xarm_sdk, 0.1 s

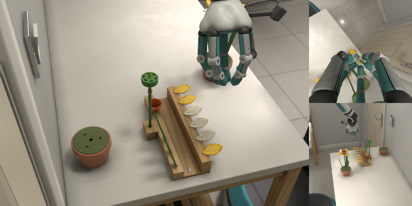R 523 153 237, 5 50 -86, 100 0 6, 22, tips 0 -20 146, 19 -6 147, 11 15 146, -11 15 147, -18 -6 147. Base. Camera 822 677 704, -20 -71 -68, -96 27 0
arm.set_servo_cartesian([522.9, 153.3, 237.0, 176.0, -29.9, 91.8])
arm.set_gripper_position(119)
arm.move_thumb(0.0, -19.6, 146.5)
arm.move_index(18.7, -5.7, 147.0)
arm.move_middle(11.0, 15.2, 146.2)
arm.move_ring(-10.7, 15.4, 146.6)
arm.move_little(-18.0, -5.8, 146.5)
base.move(0.0, 0.0, 0.0)

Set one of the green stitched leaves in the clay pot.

arm.set_servo_cartesian([548.2, 155.0, 227.9, 176.0, -29.9, 91.9])
arm.set_gripper_position(118)
arm.move_thumb(0.0, -19.4, 146.2)
arm.move_index(19.5, -6.0, 146.8)
arm.move_middle(11.2, 15.4, 146.4)
arm.move_ring(-10.4, 15.5, 146.4)
arm.move_little(-18.4, -5.8, 146.6)
